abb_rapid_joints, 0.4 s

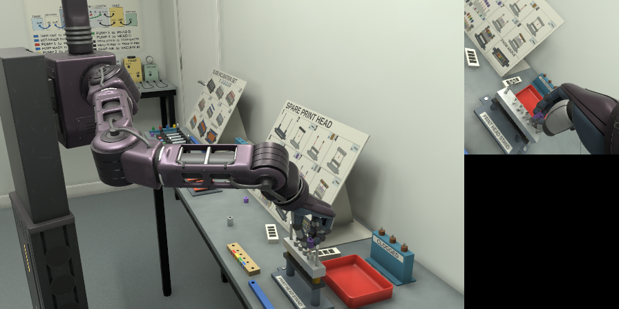R joints 116 118 -108 72 104 -63 -47, 236 -645 131, 3 0 -100, 100 -6 3, 6, tips 12 30 104, 20 47 106, 5 49 105, -8 36 47, -18 35 43. Torso joints 719. Base. Camera -289 -1178 559, 53 79 -33, 82 -57 -3
MoveAbsJ [116.4,118.0,-108.3,72.3,103.9,-62.7,-47.0], vmax, fine, tool0;
g_MoveTo 5.6;
Set_thumb [12.4,29.8,104.1];
Set_index [20.1,46.9,105.6];
Set_middle [5.1,49.0,105.1];
Set_ring [-8.1,36.2,47.1];
Set_little [-18.4,35.0,42.9];
Set_torso [719.3];
Set_base [0.0,0.0,0.0];

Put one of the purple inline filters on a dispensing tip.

MoveAbsJ [118.0,118.4,-111.2,71.3,104.9,-61.0,-49.1], vmax, fine, tool0;
g_MoveTo 0.0;
Set_thumb [12.9,38.9,101.2];
Set_index [18.6,42.0,103.7];
Set_middle [4.7,44.9,103.1];
Set_ring [-8.2,36.4,47.0];
Set_little [-18.1,35.0,42.8];
Set_base [-0.2,-0.1,0.0];
